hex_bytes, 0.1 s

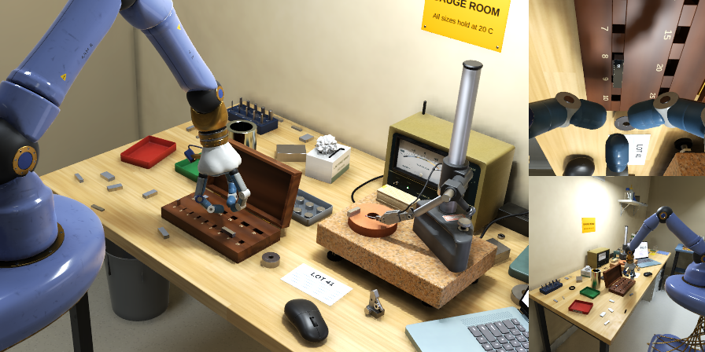R -48 852 1388, 21 96 -18, 94 -14 32, 19, tips 0 -17 133, 15 9 132, -15 9 133. Base. Camera 942, 2 48 87, 100 -3 0

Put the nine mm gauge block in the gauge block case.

7FF7FE7F18928EF82FDD1800800800800800800800800800800800800
